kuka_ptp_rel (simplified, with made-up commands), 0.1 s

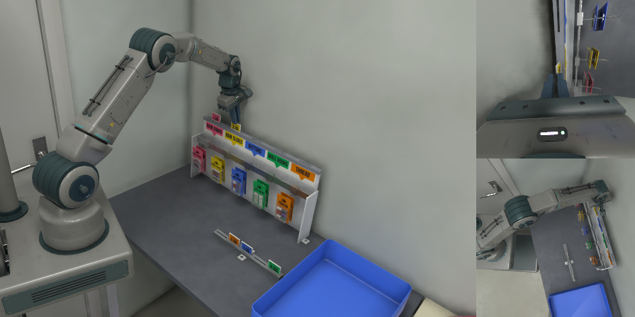R joints -25 43 1 71 -4 50 99, 684 283 312, 27 8 -96, -91 -30 -28, 7. Torso joints 609. Base. Camera -15 -847 906, 47 73 -50, 86 -50 8

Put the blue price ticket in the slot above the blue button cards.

PTP_REL {A1 0.01, A2 -1.30, A3 0.07, A4 1.23, A5 0.20, A6 0.59, A7 -0.04}
GRIP(8.6)
